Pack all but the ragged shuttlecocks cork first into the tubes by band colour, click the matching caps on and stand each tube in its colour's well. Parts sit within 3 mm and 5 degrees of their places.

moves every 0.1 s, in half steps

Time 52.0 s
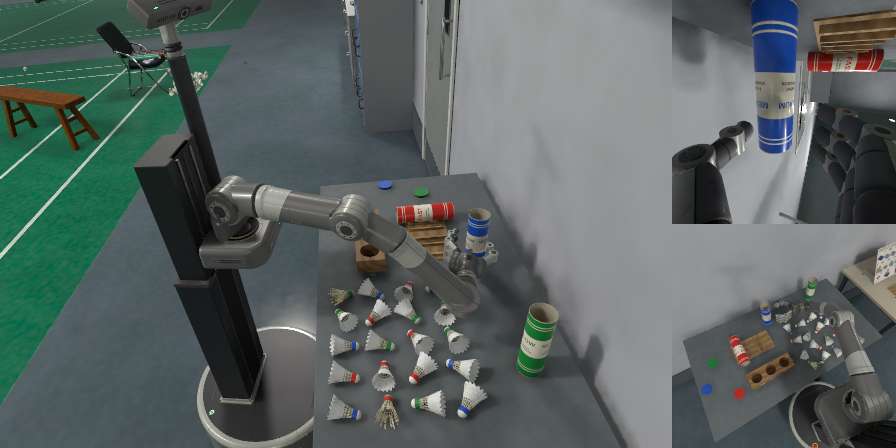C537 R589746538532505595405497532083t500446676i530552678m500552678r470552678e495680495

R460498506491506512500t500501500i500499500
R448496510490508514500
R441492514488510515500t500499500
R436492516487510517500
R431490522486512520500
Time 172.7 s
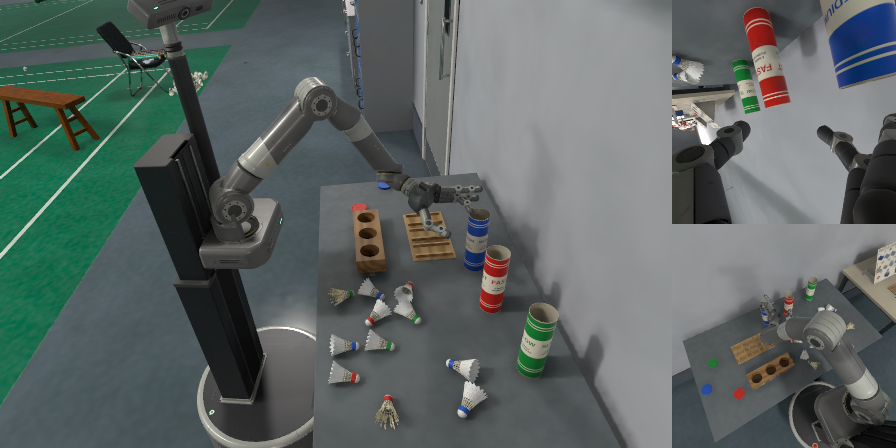C537 R575720533567532433574470560092t500442676i530625657m500557678r470622659e475618556

R463520407528524501500e497476431
R466524404529526503500
R469524405529526503500
R471524406528524501500
R473526406528524501500
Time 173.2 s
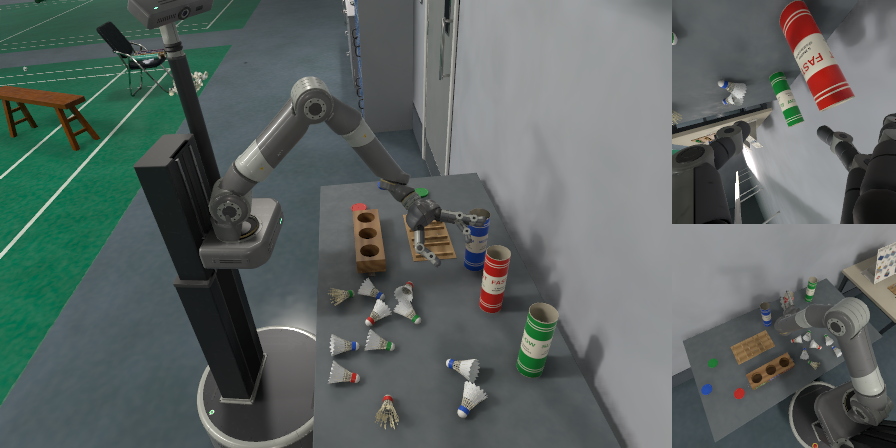C537 R565727507551550430585458531092t500442676i530625657m500557678r470622659e474613538

R476528402528524501500
R480528401528524501500
R480528401528524501500
R483530402528524501500
R485532403528522501500
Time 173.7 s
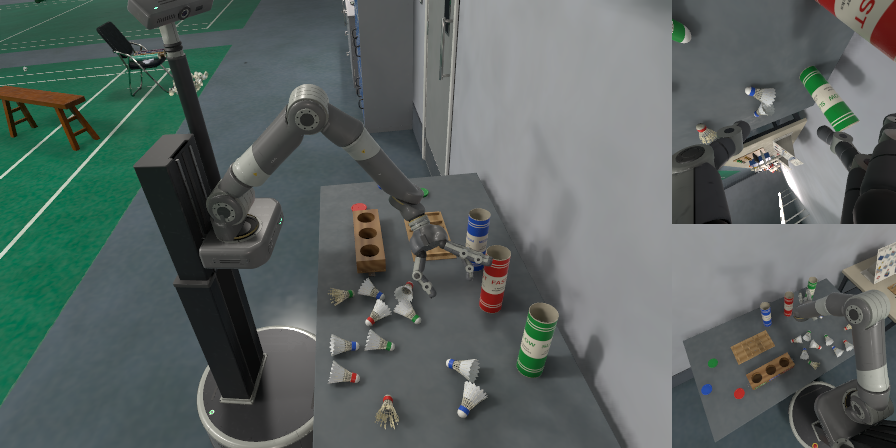C537 R560736480534568435589455499092t500442676i530625657m500557678r470622659e473613520

R489532402528522501500e493516418
R491532401528524501500
R493534401530524500500
R497536401530524500500
R502538402527524499500
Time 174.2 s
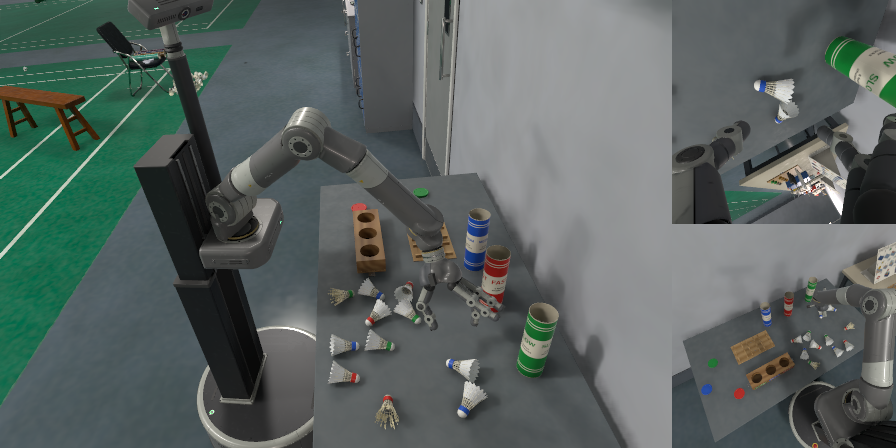C537 R557745453520584450586460467092t500442676i530625657m500557678r470622659e472620497

R509542404527522499500
R514542406527522499500e497574406
R525542415525522500500
R536542426523520500500
R535544450521518499500
